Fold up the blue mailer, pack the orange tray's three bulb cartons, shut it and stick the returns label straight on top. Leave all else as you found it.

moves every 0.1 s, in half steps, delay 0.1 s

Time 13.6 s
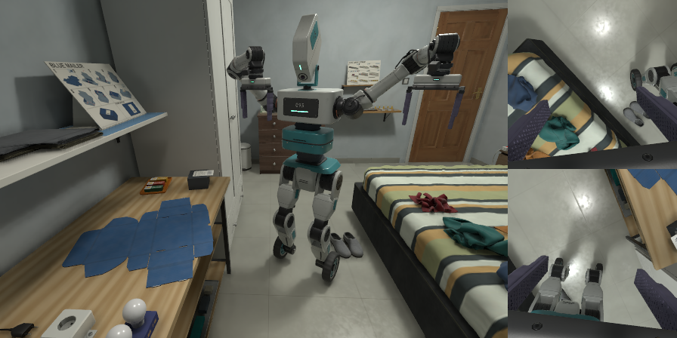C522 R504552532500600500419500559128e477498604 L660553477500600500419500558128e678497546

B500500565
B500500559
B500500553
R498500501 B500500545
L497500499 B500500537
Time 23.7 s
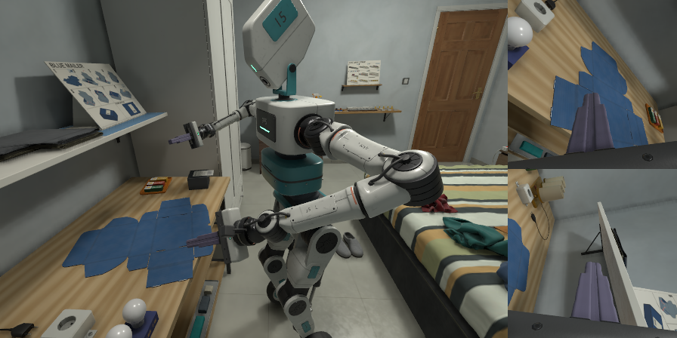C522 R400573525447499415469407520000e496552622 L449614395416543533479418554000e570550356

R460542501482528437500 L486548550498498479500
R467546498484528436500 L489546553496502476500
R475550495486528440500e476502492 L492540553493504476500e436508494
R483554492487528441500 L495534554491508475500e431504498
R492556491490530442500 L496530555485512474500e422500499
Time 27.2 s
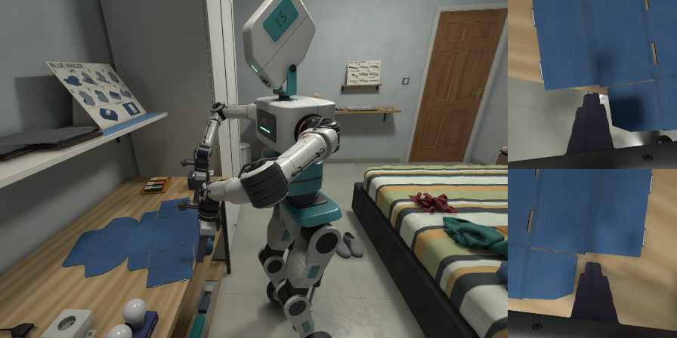C522 R421653526475597493476500597000e452551594 L447653421475597494475500597000e503556370

R501504490 L497502509
R501504483 L493504519
R500504478 L492504524
R501502480 L493500522
L494494513504500502500
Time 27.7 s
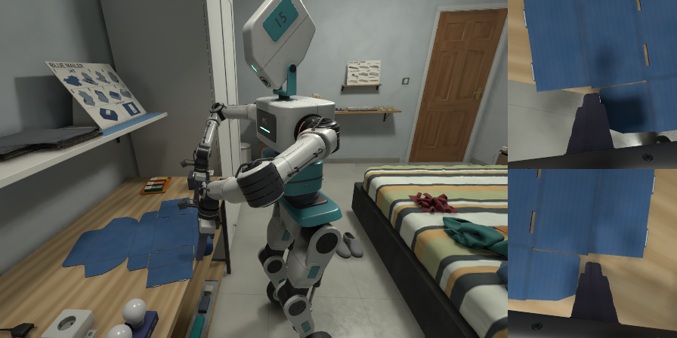C522 R421653525475597495476499597000e451551592 L446653425475597493475500597000e501557372

L497488507509500503500
L498484508522500504500
R501502490497498499500 L498482511533500507500
L499482513537500509500
L497482517538502511500
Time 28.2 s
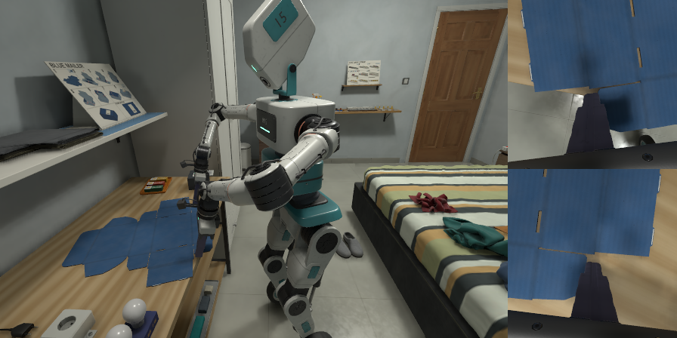C522 R421653524475597495476499597000e451551591 L445650426472596507475486596000e507557367

L496484519538502511500
L496486522538500511500e546504479
L493490526538500511500
L491492533536500510500
L487492542518500505500
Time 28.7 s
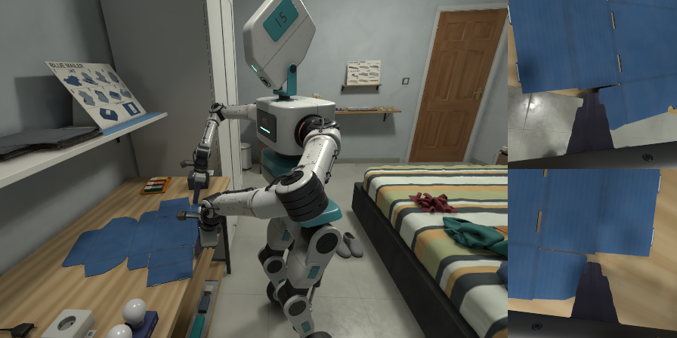C522 R421653523475597495475499597000e450551591 L445646429464585538478453585000e522559360

L486488555498500501500
L485490560485500496500
L484496559477500494500
L485510553472500494500e413496553
L486522548471500493500
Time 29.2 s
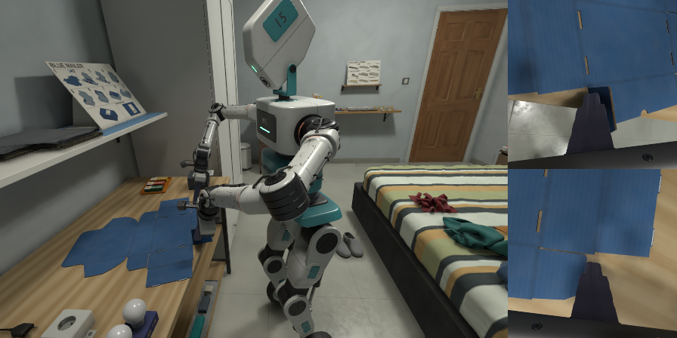C522 R421653523475597494475499597000e450551591 L441644444464586536478455586000e511560366

L488536537470500491500
L492544527471500493500
R502502489 L496530515483500497500
R502502484 L499510506
R503496483494500499500
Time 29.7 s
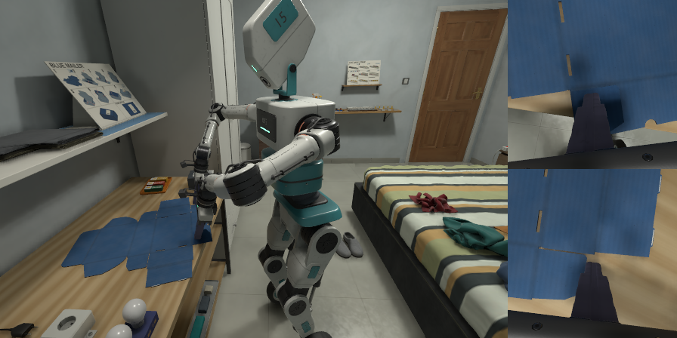C522 R421653523475597495476499597000e450551591 L439651452469594512475480595000e492562382

R503490483486498497500
R505482482474498493500
R504478481466498492500
R504480478462498489500
R506482477460498491500
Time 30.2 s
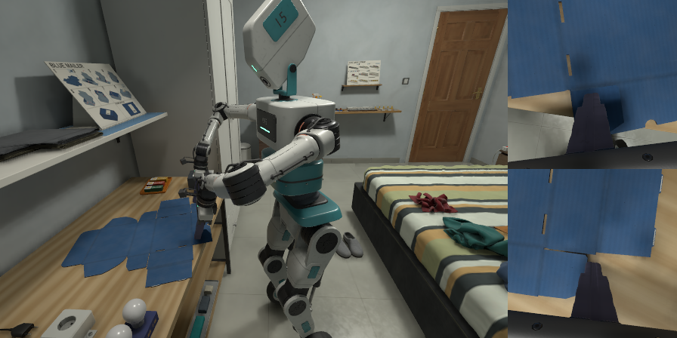C522 R421651523478596482476513596000e456551598 L439651452470595512475480595000e492561382

R507482474460500491500
R509484470460500491500
R510488464459498489500
R508494458463498491500
R506492455
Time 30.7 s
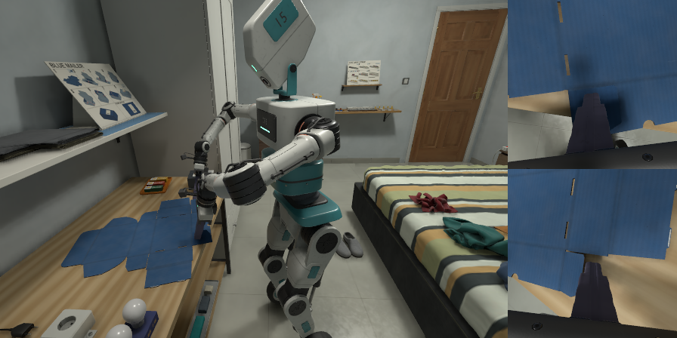C522 R423647518487585450478547585000e466552607 L439651452469594512476480595000e492561382

R511486445498502501500e470488477 L499510503502500499500
R517488438514500503500e452486457
R514496442525500505500e442492442 L502504499
R513512448529500507500e437498431 L506474484506500501500
R511522452530500509500e437506420 L512442463
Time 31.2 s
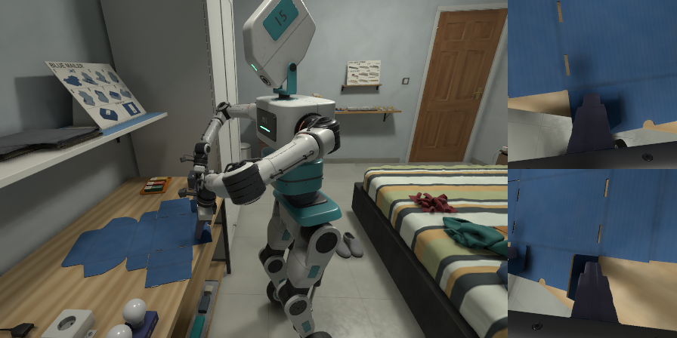C522 R426645504486586451478545586000e457551599 L439651452470595512475480595000e492561382

R509532460530502509500e441510412 L517444431493500497500
R506538472527502508500 L518468411479500494500
R501528487517500503500 L491488407477500494500
L463498412479500494500
R501506502500500500500 L442504421484500494500e486484512
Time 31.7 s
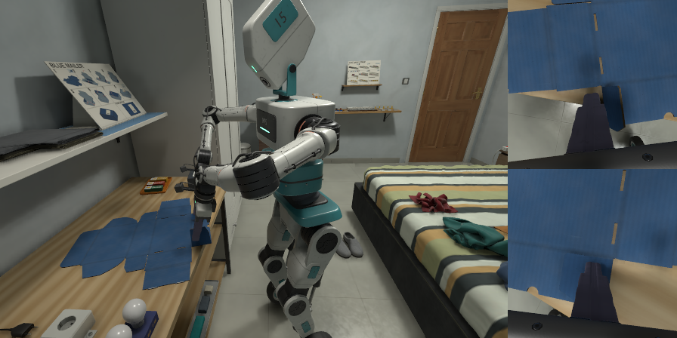C522 R428652494480594474476521595000e443553578 L441641434472596503475490596000e499552373

L437506434487500494500
L457504461492500498500
L487502487
hold
hold
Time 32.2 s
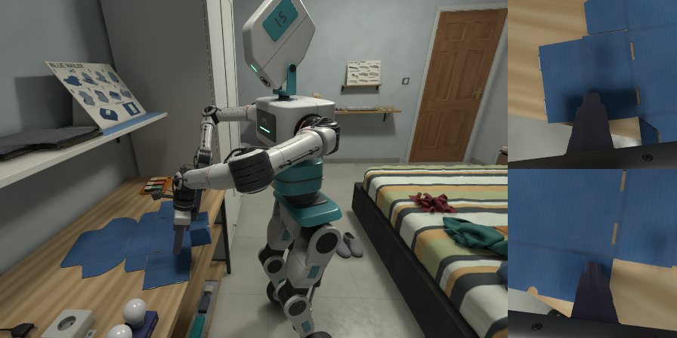C522 R428652494479594474476521595000e443553578 L429642420475597494475500597000e496550375

hold
R493468519499502498500 L461504485
R485434539502504499500 L422506470500502500500
R473444568511502502500 L411506468
R463472585522500504500e518466531 L411506468
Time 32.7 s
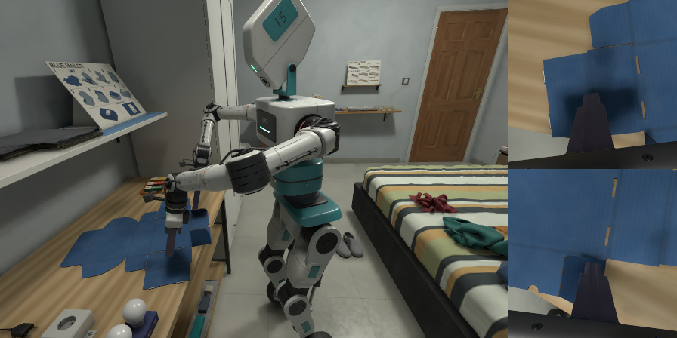C522 R426644498479595475477520595000e446549583 L421642417475597494475500597000e494552378

R438492563519500504500 L413508467
R412502530511502502500 L416510467499502503500
R398508510508500502500 L430522474
R397508501506500501500 L449532481
R399508500504500502500e478502457 L473542492
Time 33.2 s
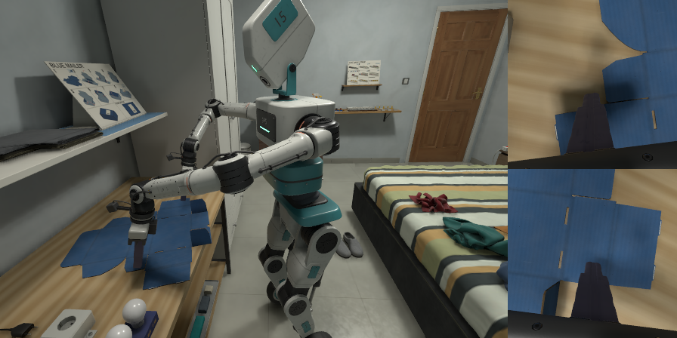C522 R407642512477596488477506597000e446545584 L398646408475597494476500597000e484559392

R397506501505500504500 L491542497
R396506499505500504500 L499526498
R399510500504500502500 L500508500
R415520502504500502500
R435532503504500502500
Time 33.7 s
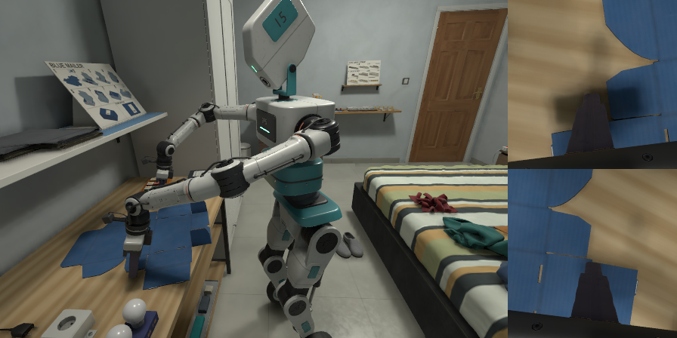C522 R379644512476597492477502597000e440549570 L395653407474596494477500597000e482565397

R463542503
R487546499e497524478 L499502503
R501530490 L497502509e491496511
R503510483 L496502519
R504504485 L494502528
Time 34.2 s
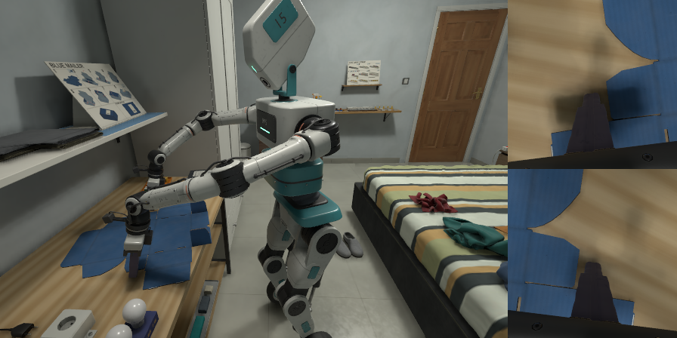C522 R370653511475597494477500597000e438556560 L395653407475596494476500597000e482564398

R502504489 L493500526502502499500
R503504491 L493494519504502499500
L497488507509500503500
L498484508521500506500
L497482509532500508500
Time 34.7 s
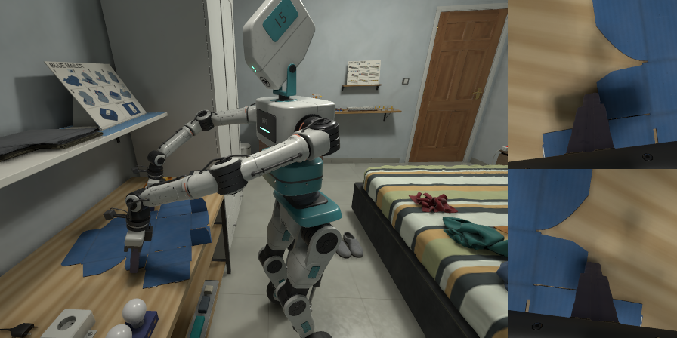C522 R371653510475597495477499597000e438556559 L394652412474597496477497597000e481564399

L496484512537500509500
L496484515537500509500
L496484519537500509500
L494486523537502509500
L493492526537502509500
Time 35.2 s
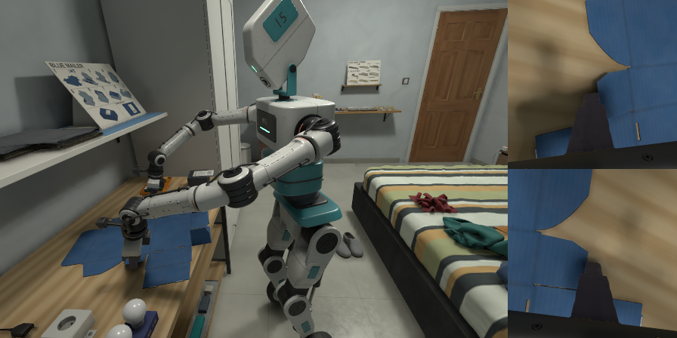C522 R371653510475597495477499597000e438556559 L394648413467591526478466591000e488567389

R503504491497500499500 L492494532537500509500
L488492544
L487488549501500502500e487486509
L491490537e487484506
L496498512497500499500
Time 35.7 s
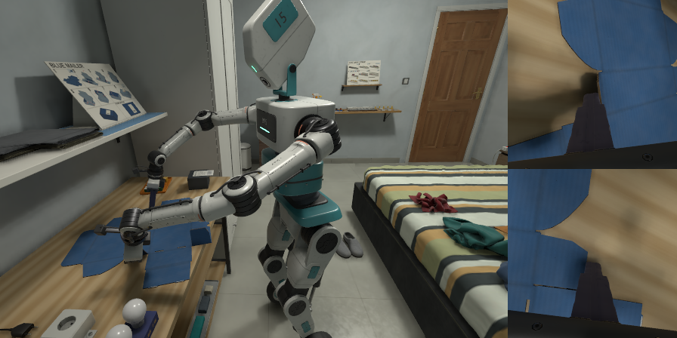C522 R371653510474597495477499597000e438556559 L391645423463581545481446582000e489571389

hold
hold
L492498524489500498500
L489500548477500494500
L486510558473500492500
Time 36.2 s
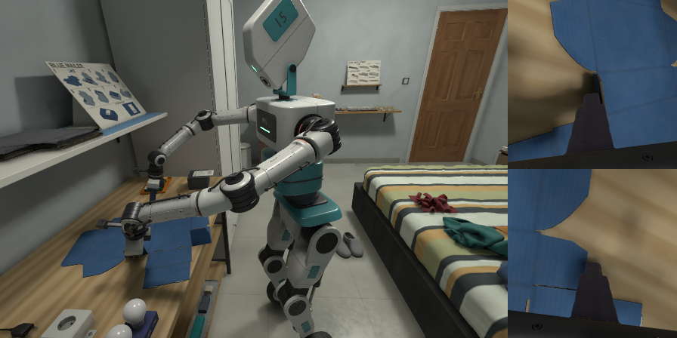C522 R371653510474597495477499597000e438556559 L390644426463584541480450584000e488570391

L488524551471500493500
L489538538468500492500
L492544527471500493500
R502504489 L496530515483500497500
R504502485
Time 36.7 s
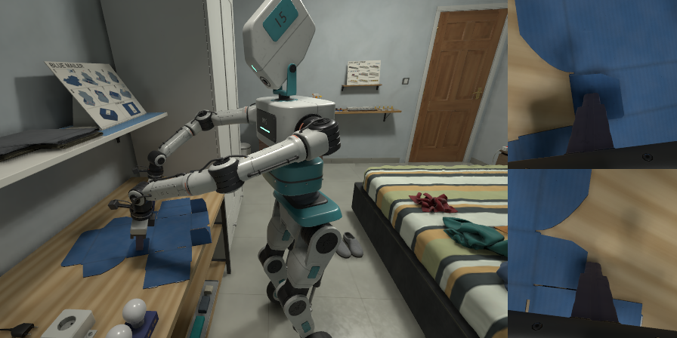C522 R371653509474597495477499597000e438556559 L388651438470594516478477595000e478567410

R505496482494500499500 L499510503500500500500
R505490482488498496500
R503484483477498494500
R505484482466500492500
R507484481462500489500
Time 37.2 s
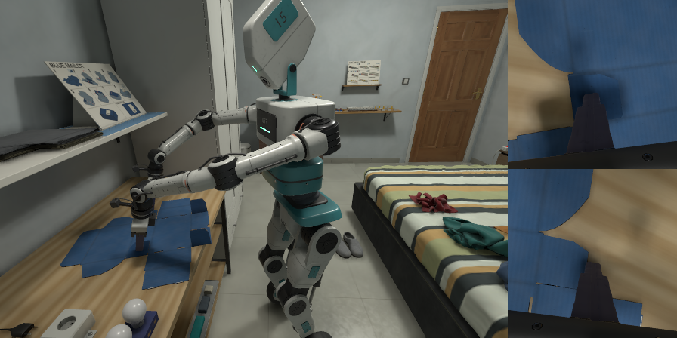C522 R371651509476596488477507597000e438556562 L387651438470595512477481595000e477567412

R506484479462498489500
R505486475462498489500
R506488472460500491500
R507492467461500492500
R509496460466500492500
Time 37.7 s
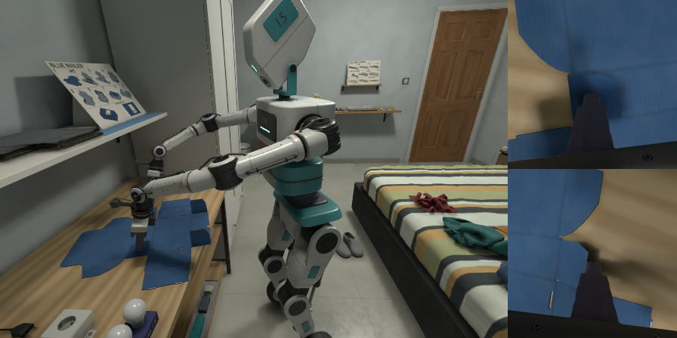C522 R371647507484588456479541589000e442563573 L387651437470595512477481595000e477567412

R512492453
R513486443500500500500e493484486
R514490438515500504500e483466471
R513498441523500506500e477464455 L502506503503500501513
R514512445528500506500e477468441 L501480502499500506500
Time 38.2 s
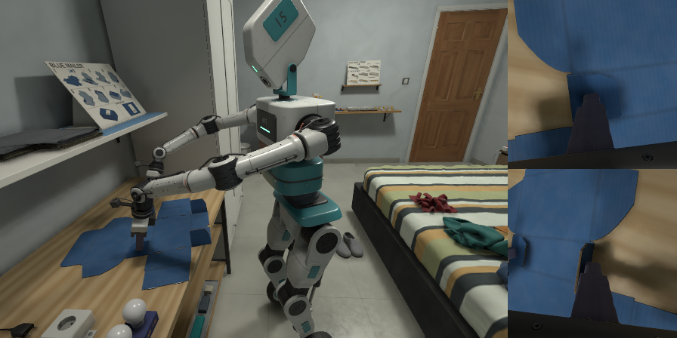C522 R375644493485584447480550585000e442563570 L387651438470595512477480595000e477567412

R511522452531500506500 L503448498495498511525e508456444
R509532463531500506500 L508430490492496513500e510440443
R506538472527500508500 L514434486489498512513
R503528486518500505500 L518440483483498511500
L521448481481498508500
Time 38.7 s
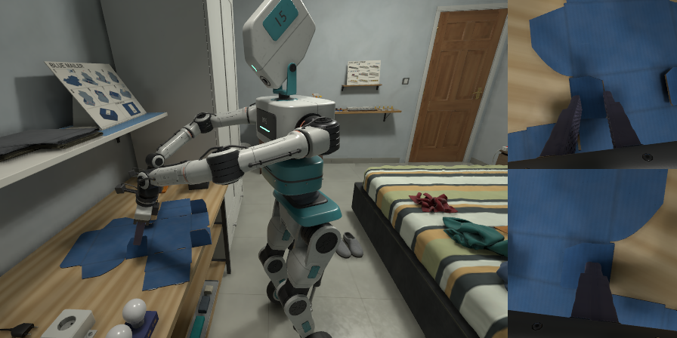C522 R377651481480594472478523595000e437558551 L389638437461592506478484596033e480556400

L514468488486498504500
L504490495
hold
hold
R501506502
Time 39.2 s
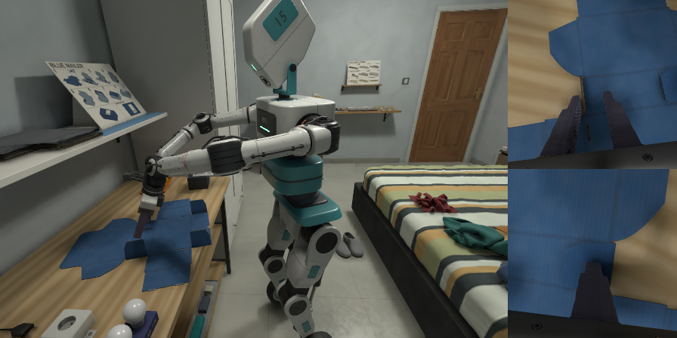C522 R377651480479595475478521595000e437557549 L392631434457590496477493597033e481549396

hold
hold
R503468501500500500518 L543500496493502500500
R501428502506500501532 L587500490485502503500
R499408513514500503500 L602504497488500508500e529466454
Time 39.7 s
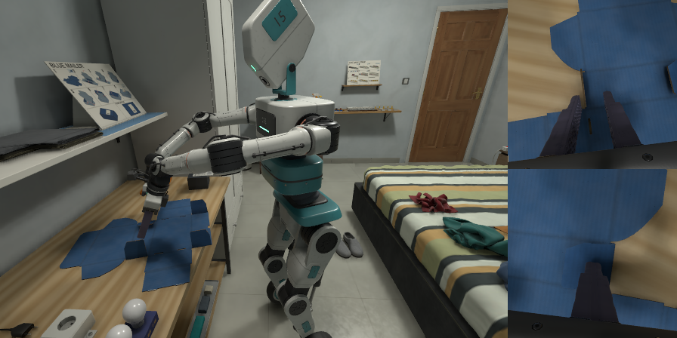C522 R378647480479595476478520596000e437556550 L398631433457590493478497597033e482548394

R496418527522500504534 L599512511493498512500
R483444528523500499500 L597520519495498511500
R476470521521500491500 L594522522498500511500
R479498512516500487500 L582528518498500511500
R486518504509498489500 L566534516497500509500e499526498
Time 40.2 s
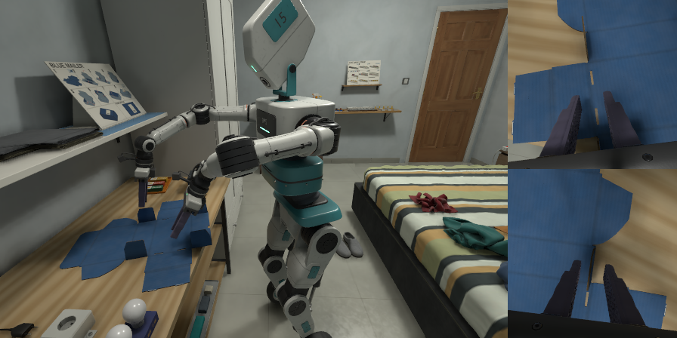C522 R374631486481598493478502597034e436545545 L425635437447584488477499597033e489545384

R491532501504498492500e504524459 L556536516497500509500e498532504
R496542501502500496500 L553538515497500509500e497542507
R497552499 L553538511498500511500e498544508
R500556500 L548536511498500511500e496542512
R498534501 L530522509e497526507
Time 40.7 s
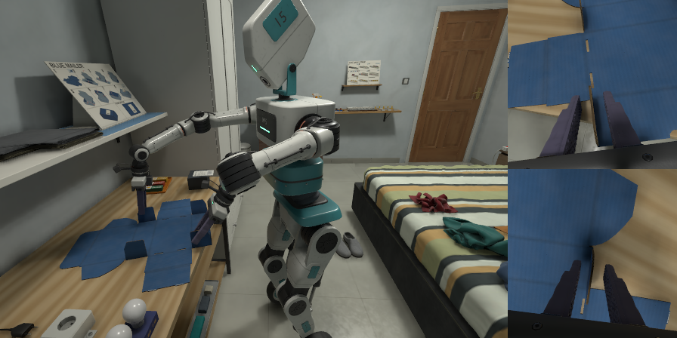C522 R372642486487599497477500597034e437553535 L441645441438577486477500597033e489555384

R498510501
hold
R500500500500500500466 L499500498500500500466
R500500500
hold
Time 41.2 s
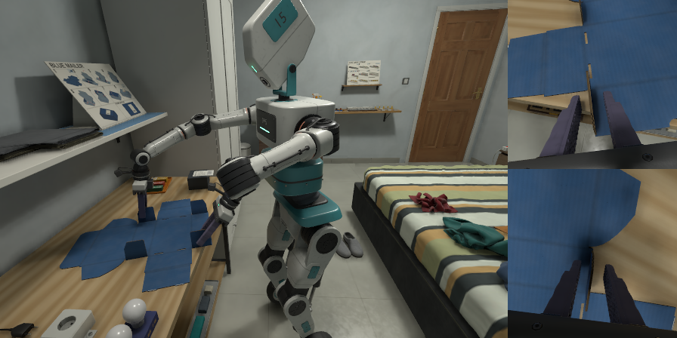C522 R372645486486599497477500597034e437556534 L443647441437576485477500597033e488559385

hold
hold
hold
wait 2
R501494502498500511500 L496496498503500483500
R504490502496500522500 L492494498505500468500
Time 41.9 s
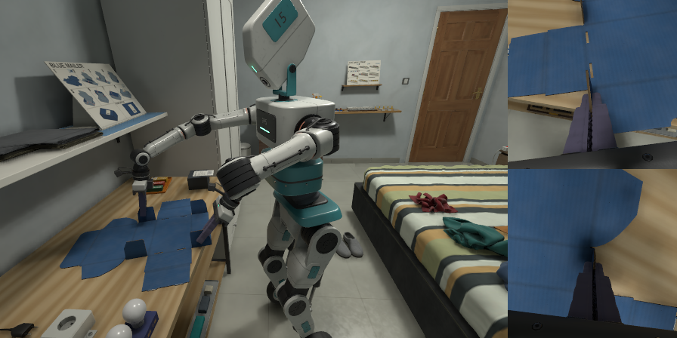C522 R372645486487599497477500597002e437556534 L443647441437576486477500597002e489559385

R508490504494500523500 L491492497507500464500
R508490504494500523500 L493494497508498466500
R509490503494500523500 L492494496508498466500
R511492505494498523500 L491494497509498463500
R511492505494498523500 L489494498509498463500
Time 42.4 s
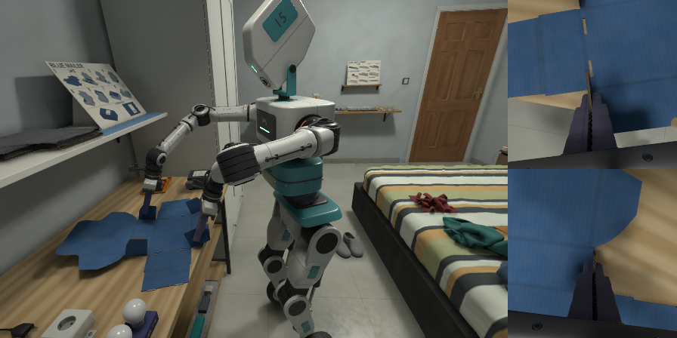C522 R375642487464593493478499598002e436547548 L440645440465593491478500598002e489549383

R511492505494498523500e502500532 L491496497507498464500e482492519
R511494502495498525500 L491498497507498464500
R511494502495498525500 L489498498508498466500
R511494502494498523500 L489498498508498466500
R511496502494498523500 L488500496506500465500
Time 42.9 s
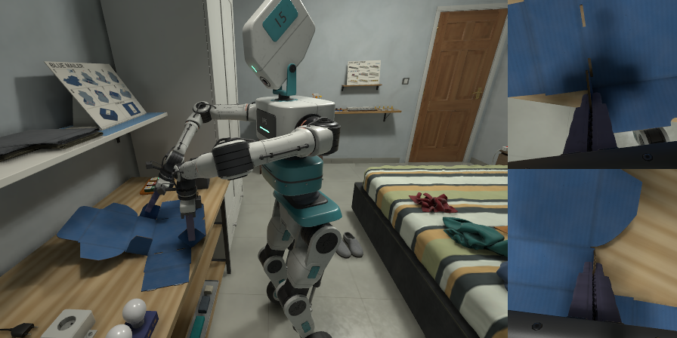C522 R378640488443582488478499598002e437545556 L437643440499600500478500597002e485549389

R512496504495498525500 L486500497506500465500
R512496504495498525500 L486500497507498467500
R508498502494498521500 L488502496506498472500
R508498502497498517500 L488502496505500475500
R508500502497500517500e501516497 L491502497504500478500
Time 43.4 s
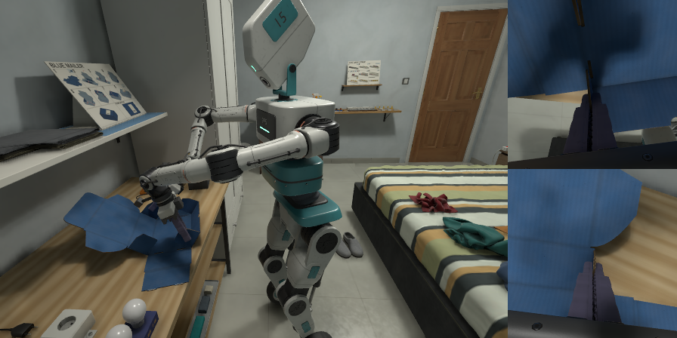C522 R381639488427566483478500597002e438551561 L434643439531595507478500598002e478558404

R504500499 L494502499501498487500
hold
hold
hold
R502500499499498503500 L499500498500500500532
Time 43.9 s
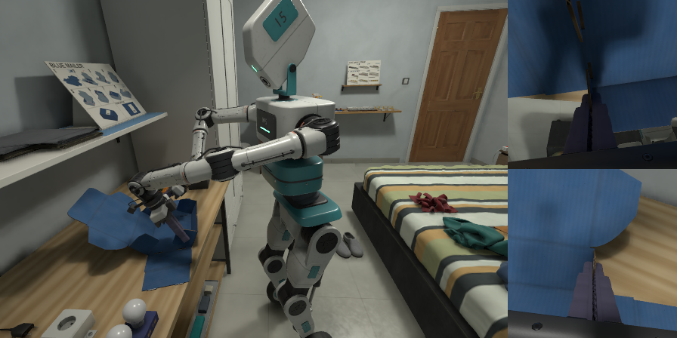C522 R382638489423561483478500598002e438553561 L433643439541591509478500598002e475562417

hold
hold
hold
hold
hold
